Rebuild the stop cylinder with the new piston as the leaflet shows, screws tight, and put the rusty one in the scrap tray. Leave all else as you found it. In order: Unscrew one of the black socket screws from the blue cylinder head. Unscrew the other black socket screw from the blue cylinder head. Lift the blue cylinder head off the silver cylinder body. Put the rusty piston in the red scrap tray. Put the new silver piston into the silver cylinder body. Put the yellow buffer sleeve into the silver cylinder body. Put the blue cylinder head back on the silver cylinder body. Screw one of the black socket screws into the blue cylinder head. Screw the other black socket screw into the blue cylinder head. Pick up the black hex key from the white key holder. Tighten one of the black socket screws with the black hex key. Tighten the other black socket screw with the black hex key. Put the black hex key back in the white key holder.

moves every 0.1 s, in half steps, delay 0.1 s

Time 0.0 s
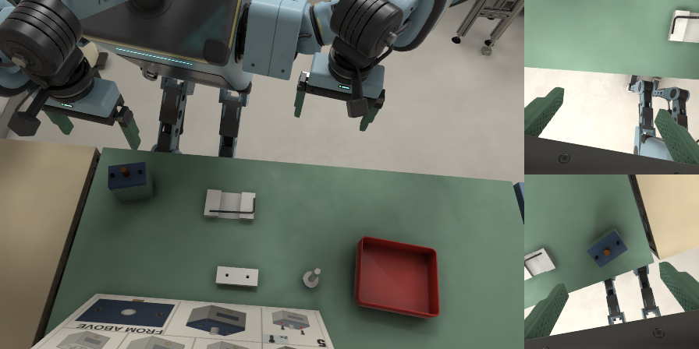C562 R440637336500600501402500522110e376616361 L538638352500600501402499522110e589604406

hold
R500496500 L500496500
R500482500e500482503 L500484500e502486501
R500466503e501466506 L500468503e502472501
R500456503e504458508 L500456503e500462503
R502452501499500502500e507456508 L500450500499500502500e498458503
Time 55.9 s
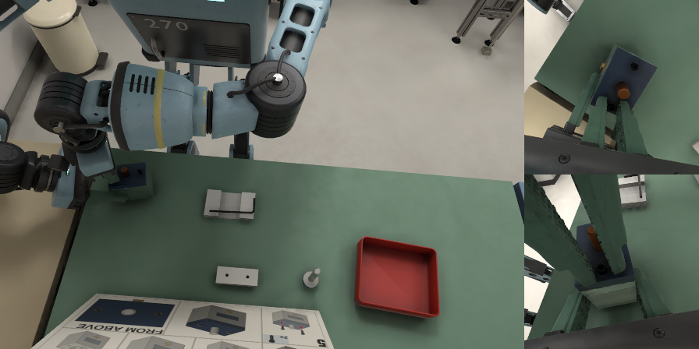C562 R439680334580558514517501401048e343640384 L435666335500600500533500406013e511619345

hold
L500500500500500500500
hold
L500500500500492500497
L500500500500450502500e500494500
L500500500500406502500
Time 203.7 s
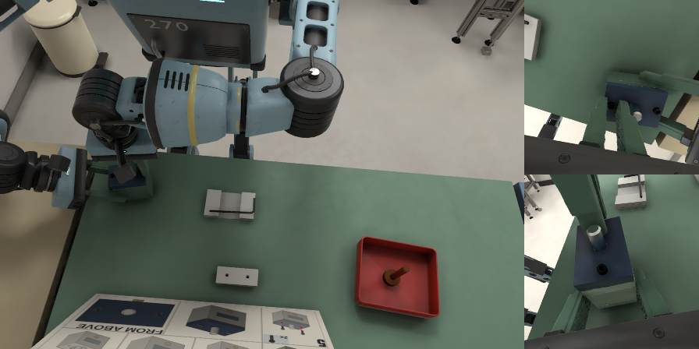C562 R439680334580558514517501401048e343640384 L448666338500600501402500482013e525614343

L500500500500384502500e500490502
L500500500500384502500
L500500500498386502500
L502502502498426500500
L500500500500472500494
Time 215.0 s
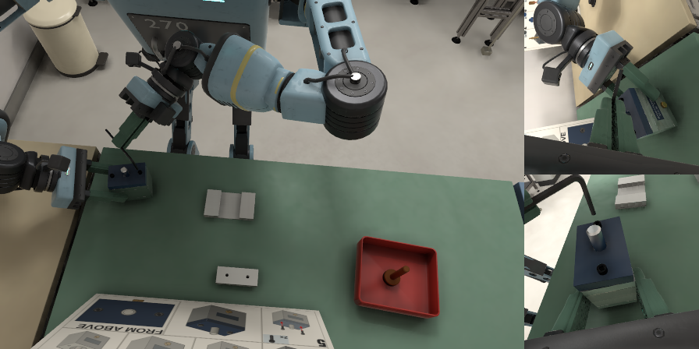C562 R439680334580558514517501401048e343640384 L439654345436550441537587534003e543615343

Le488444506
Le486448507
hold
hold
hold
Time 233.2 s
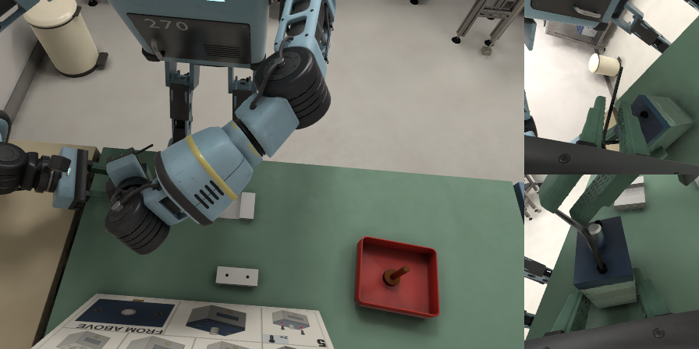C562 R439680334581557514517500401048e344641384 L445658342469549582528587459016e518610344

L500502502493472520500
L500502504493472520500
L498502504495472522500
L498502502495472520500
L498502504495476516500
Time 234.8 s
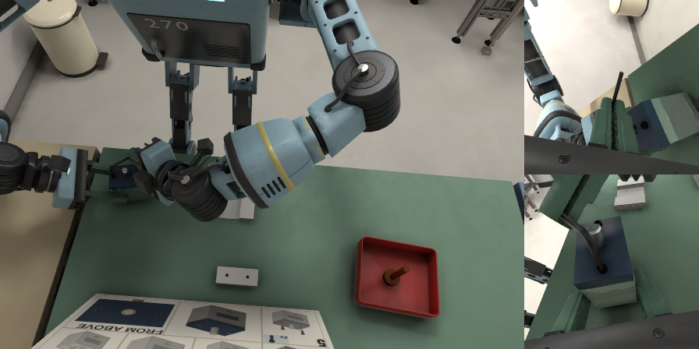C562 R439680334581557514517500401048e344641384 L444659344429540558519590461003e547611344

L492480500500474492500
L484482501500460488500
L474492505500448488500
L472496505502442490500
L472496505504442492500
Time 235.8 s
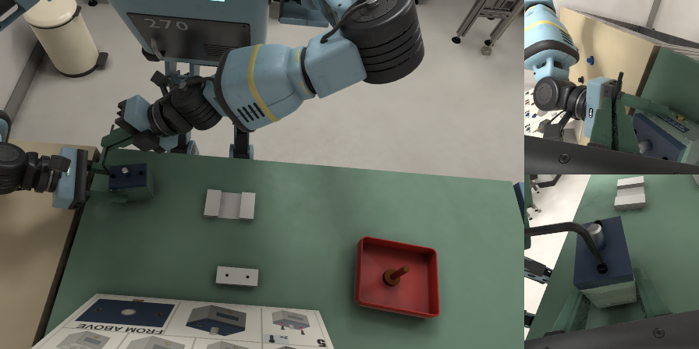C562 R439680334581557514517500401048e344641384 L432655347414550488551586502003e546588350

L494502498502472504500
L498502498500486502500
hold
hold
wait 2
L498504498500498502500
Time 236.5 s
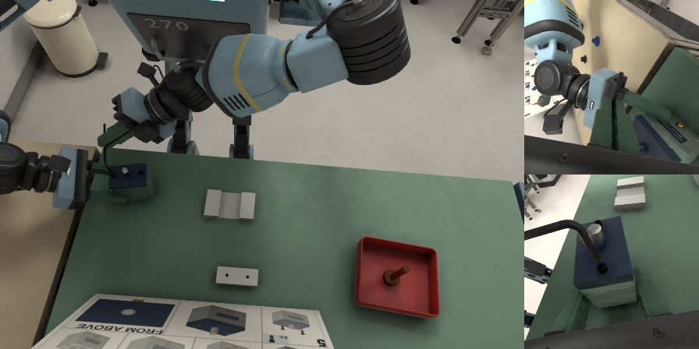C562 R439680334581557514517500401048e344641384 L431655346417549474548587511003e542588349

L498508498500496504500
L498510498
L498510498500498502500
L498508498
L500506500
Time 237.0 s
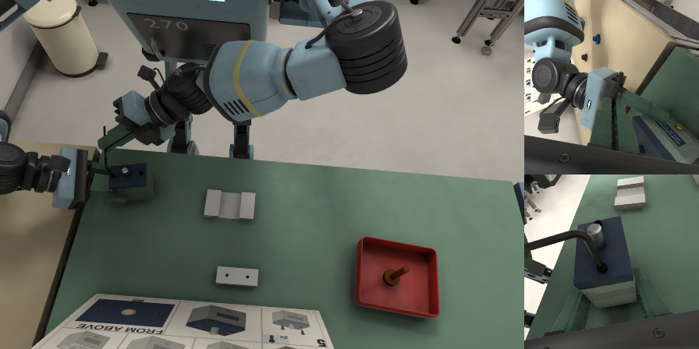C562 R439680334581557514517500401048e344641384 L431657346417548472546588512003e542592347

L500506500
L500506500
hold
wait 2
L500502500
L498502500502492500500
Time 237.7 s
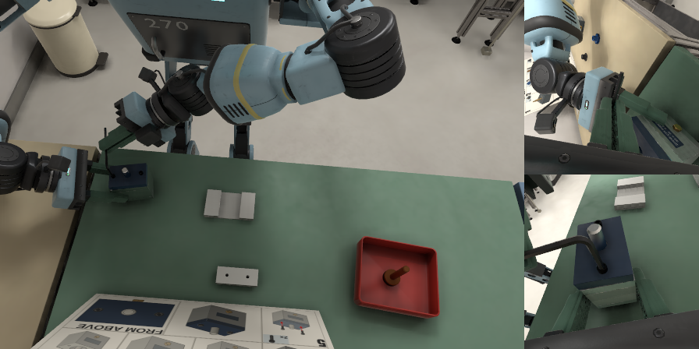C562 R439680334581557514517500401048e344641384 L431658346416547472546588511003e542594347

L496502498500486500500
L494500500500490500500
L498500500500498500500
L504500502500516500500
L510500502500528500500
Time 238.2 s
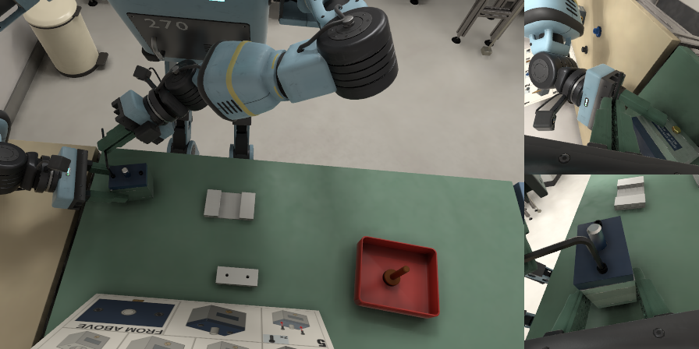C562 R439680334581557514517500401048e344641384 L430659346419547466545588514003e539594347

L510500502500520500500
L504502500
L496502498500492498500
L494502498502486498500
L494502498500490500500
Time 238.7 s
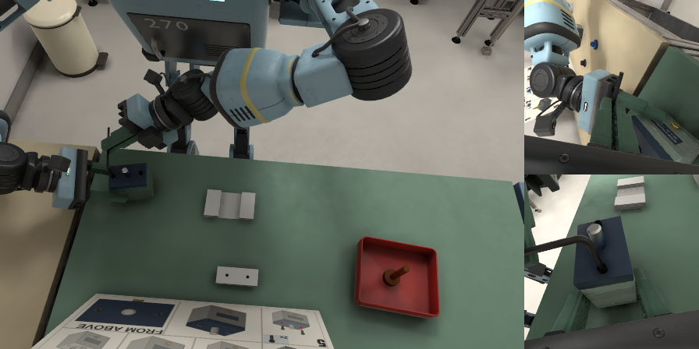C562 R439680334581557514517500401048e344641384 L432658346415547475546588509003e544594347

hold
hold
L500500500
hold
hold
L504502500500510500500
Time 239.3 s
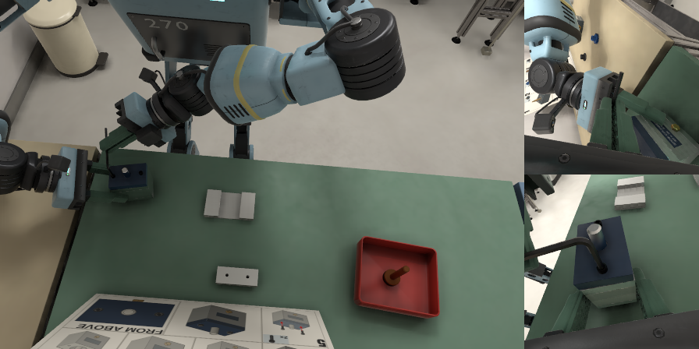C562 R439680334581557514517500401048e344641384 L431659346417547472546588511003e542594347

L508502502500520500500
L512502502502528500500
L516504503502532498500
L518504503500534498500
L518506501500536498500
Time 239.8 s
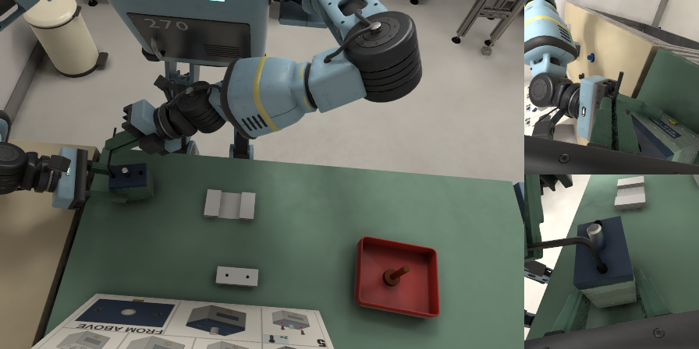C562 R439680334581557514517500401048e344641384 L434659347412547492547588501003e549596348

L522506499500536498500
L524506499498536498500
L524508497498536496500
L524508495498536496500
L524508493498534496500
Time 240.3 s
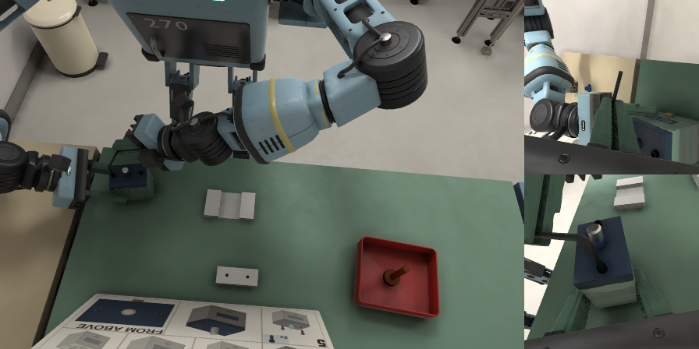C562 R439680334581557513516500401048e344640384 L437658347414546523544589485003e554600348

L522508491498532496500
L520508491500528498500
L518510491500524498500
L518510489498520496500
L516510491498514496500
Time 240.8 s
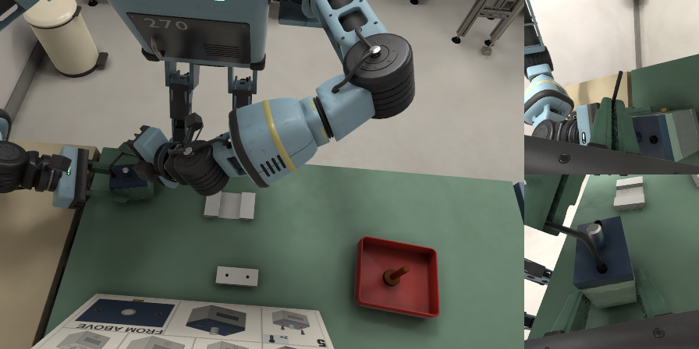C562 R439680334581557513516500401048e344640384 L441658346423546545537589474003e551604346

L512510490498508498500
hold
L510510492
hold
L508508492498498496500
L502508494498488496500
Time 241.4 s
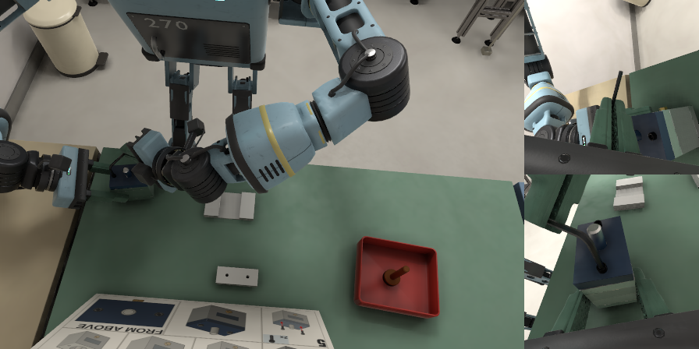C562 R439680334581557513516500401048e344640384 L441658346425545549536589472003e549605346

L494508498496478498500
L490506500498476498500
L488502500500478498500
L488482500500486498500
L494460498502494498500
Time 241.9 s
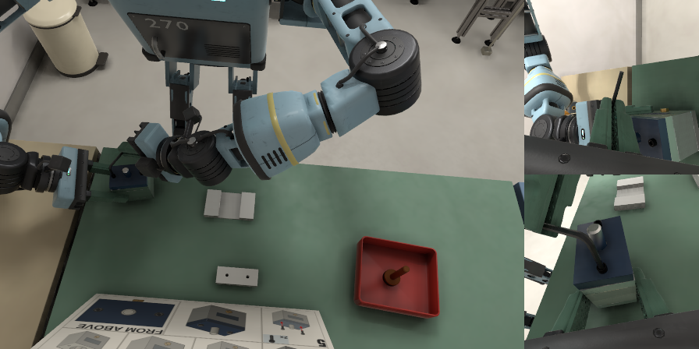C562 R439680334581557514517500401048e344641384 L440658346419547535541588477003e552603347

L506436492508496492500
L521428481517494483500
L550454458535488463500
L576490439552482442500
L587506435555474432500e472466509
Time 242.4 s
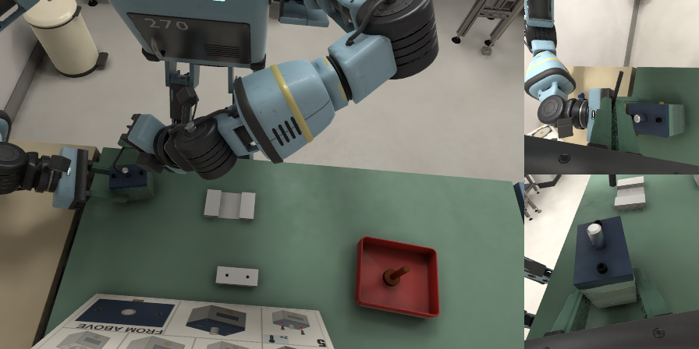C562 R439680334581557514517500401048e344641384 L447644340427556540561579499003e552587351

L584512441551466428500e480494499
L582520453547460424500e484516489
L575528465541456422500e482520487
L569532475535450423500e486518489
L567534481529444421500e488516492
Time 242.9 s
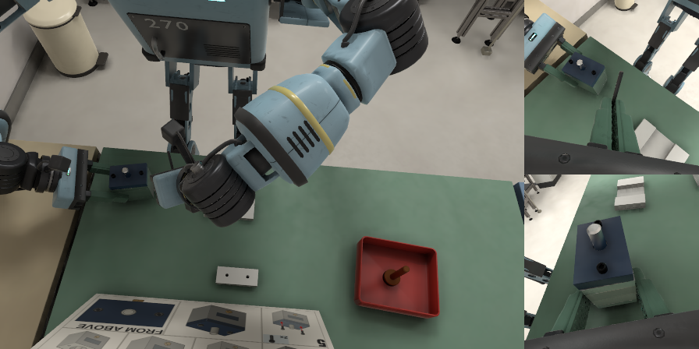C562 R439680334581557514517500401048e344641384 L470649327459576550585513550003e546586351

L565536484519442423500e492512494
L563536484513440422500e490512494
L563536484507438424500e490512494
L561538486501440428500e492516492
L550558494496450442500e498528488
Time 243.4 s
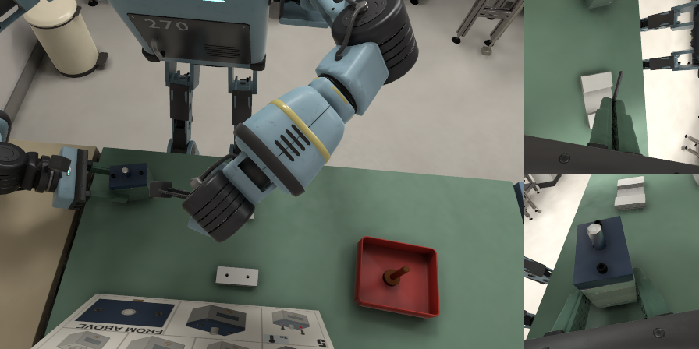C562 R439680334581557514517500401048e344641384 L488658322492587548531457584003e544589349

L534580503498466460500e498536488
L518578509499484480500e502536490
Re500504500 L506562510498496494500e510538490
L502544506e510534492
L500532504e504520496
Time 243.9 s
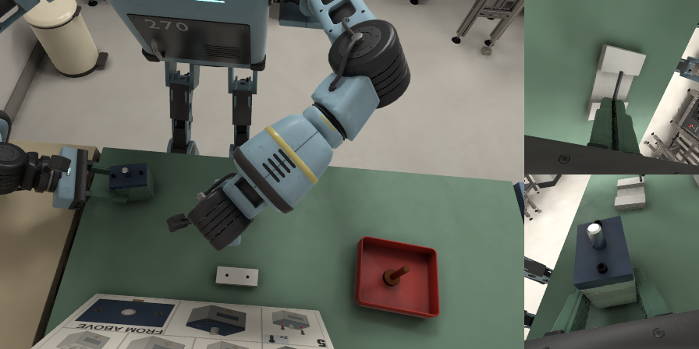C562 R439680334581557514517500401048e344641384 L494676323505589546501454589003e545598346

L498520504
hold
L500498498
hold
hold
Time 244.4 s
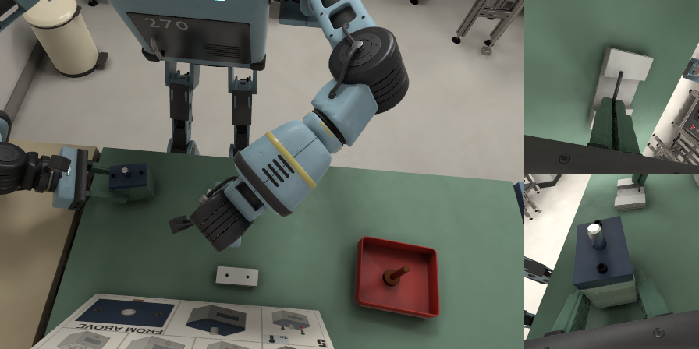C562 R439680334581557514517500401048e344641384 L494679324504589546501454589003e545601346

L496502502
L492504504
L492506504
L492506502
L496508502
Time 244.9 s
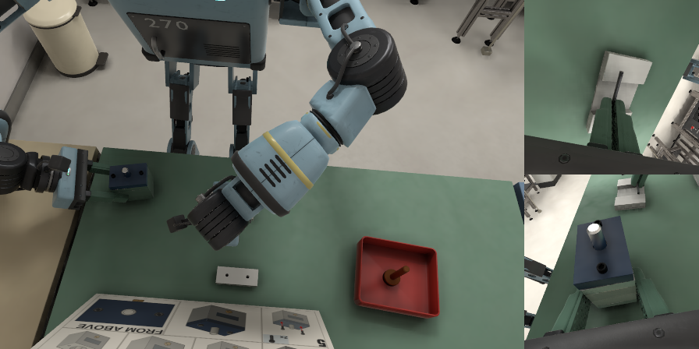C562 R439680334581557514517500401048e344641384 L493680325504589546501454589003e545601345

L498508500
L498508500
L498506500
L500506500
L500506500
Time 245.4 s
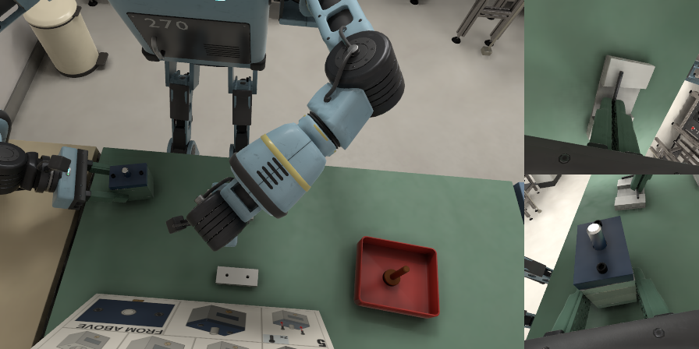C562 R439680334581557514517500401048e344641384 L492682325504589546501454589003e544602345

hold
R500500500500500500500 L500500500
hold
hold
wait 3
R500498500 L500500498500500500514
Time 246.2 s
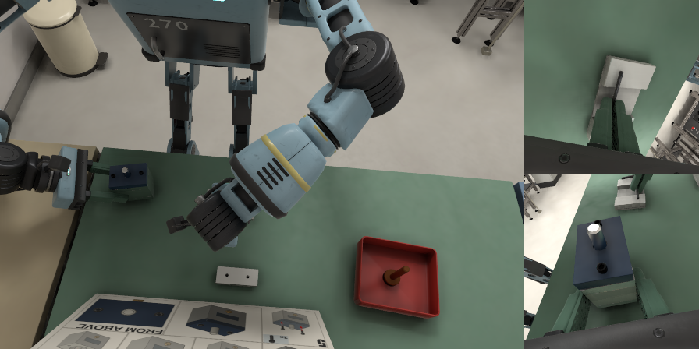C562 R439680334581557514517500401048e344641384 L493682325504589546501454589003e544602345

R500494500500500500522 L500500498500500500507
hold
hold
hold
L498500500
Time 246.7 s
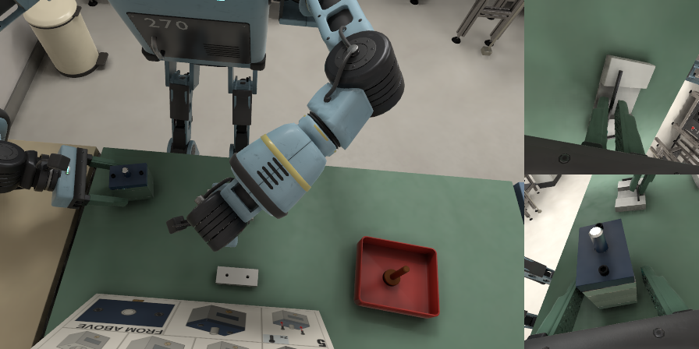C562 R439680334581557514517500401070e344640384 L493682325504589546501454589009e544602345

L498488494
R496498498 L499472486
R482488497 L499452480
R466478495 L497438480
R450462492 L497426486
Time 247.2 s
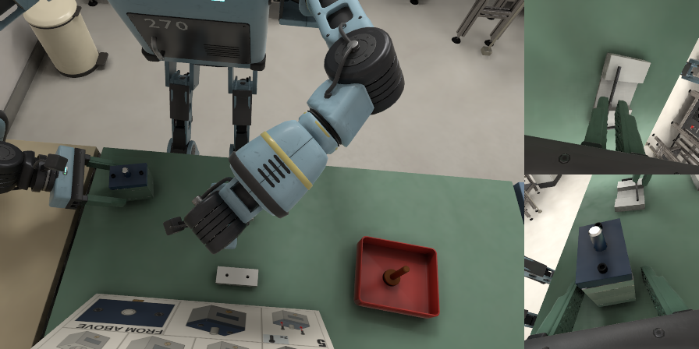C562 R438679334581557514517500401070e343640385 L492676322504589546501454589010e543600346

R440446492 L498422492
R444434492 L500424494
R456430494e484464511 L500434496
R470442495 L500450496
R480462495 L500468498
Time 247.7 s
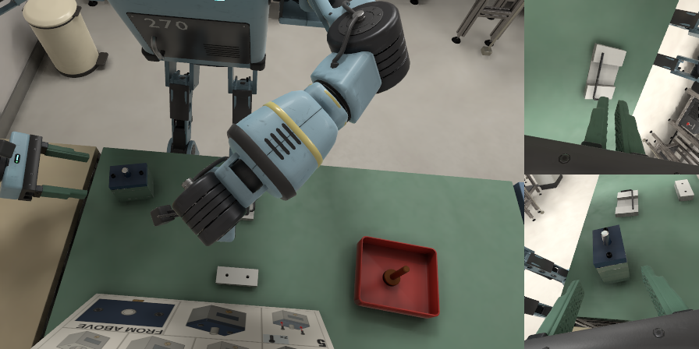C562 R424663332581557514517500401070e338633389 L492656319504589546502454589010e543591348

R490482498 L500484500
hold
hold
L500502500500498500500
hold
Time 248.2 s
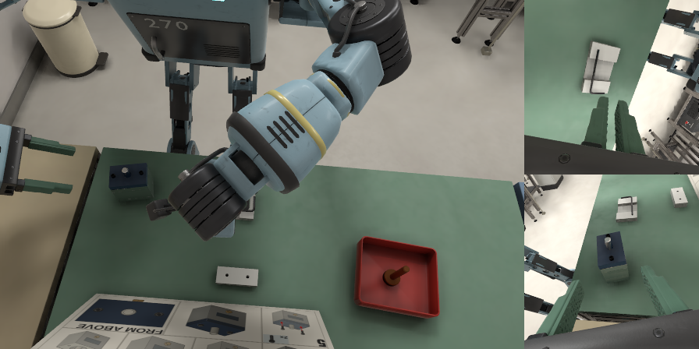C562 R421658331581557514517500401070e337631390 L492651319505589546502454589010e543589349

hold
hold
hold
hold
hold
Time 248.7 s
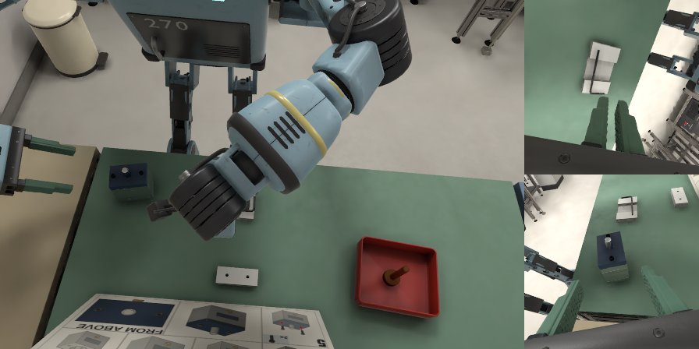C562 R421658331581557514517500401070e337631390 L492651319504589546501454589010e543589349

hold
hold
hold
hold
hold
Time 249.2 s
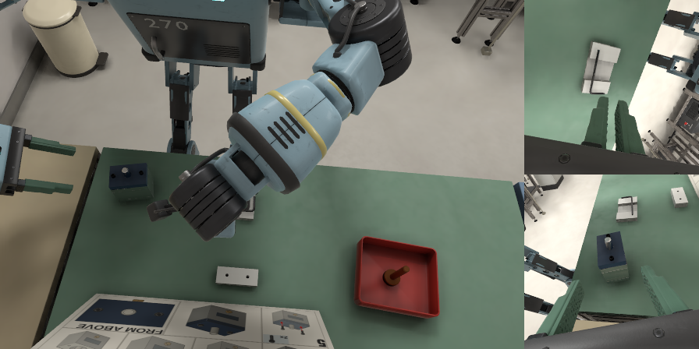C562 R421658331581557514517500401070e337631390 L492651319504589546501454589010e543589349

done
